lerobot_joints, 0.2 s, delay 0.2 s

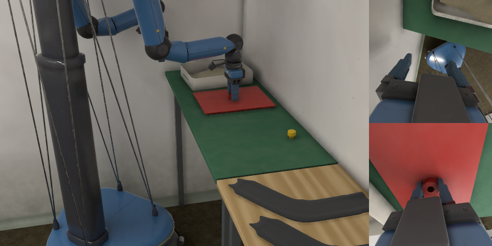R joints 33 3 88 0 -91 12, 394 -423 26, 0 0 -100, -72 -70 0, 39. L joints -30 14 90 0 -104 -12, 462 -3 117, 0 0 -100, -67 -74 0, 94. Torso joints 777. Base. Camera -1146 -1193 744, 75 49 -44, 54 -84 -3
{"right_j1.pos": 33.4, "right_j2.pos": 3.3, "right_j3.pos": 87.7, "right_j4.pos": -0.1, "right_j5.pos": -90.7, "right_j6.pos": 12.3, "right_grip.pos": 42, "left_j1.pos": -29.9, "left_j2.pos": 13.9, "left_j3.pos": 90.4, "left_j4.pos": -0.2, "left_j5.pos": -104.3, "left_j6.pos": -12.3, "left_grip.pos": 100, "t1.pos": 776.7, "forward.pos": 0.0, "left.pos": 0.0, "turn_left.pos": 0.0}

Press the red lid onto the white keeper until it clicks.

{"right_j1.pos": 31.0, "right_j2.pos": 4.1, "right_j3.pos": 100.5, "right_j4.pos": -0.2, "right_j5.pos": -104.3, "right_j6.pos": 14.6, "right_grip.pos": 31, "left_j1.pos": -29.9, "left_j2.pos": 13.9, "left_j3.pos": 90.4, "left_j4.pos": -0.2, "left_j5.pos": -104.2, "left_j6.pos": -12.3, "left_grip.pos": 100, "t1.pos": 776.7, "forward.pos": 0.1, "left.pos": 0.0, "turn_left.pos": 0.0}
